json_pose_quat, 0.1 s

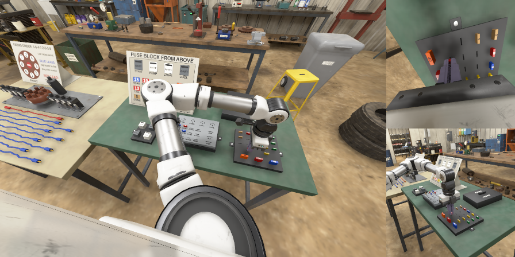R 595 -161 44, 0 0 -100, 100 -1 0, 4. Base. Camera 245 18 541, 62 15 -77, 23 -97 0
{"arm": {"position": [0.595, -0.161, 0.044], "rotation": [0.002, 0.711, 0.703, 0.001], "gripper": 0.004}, "base": [0.000, 0.000, 0.000]}

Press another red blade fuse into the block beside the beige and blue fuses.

{"arm": {"position": [0.595, -0.146, 0.077], "rotation": [0.002, 0.711, 0.703, 0.002], "gripper": 0.000}}
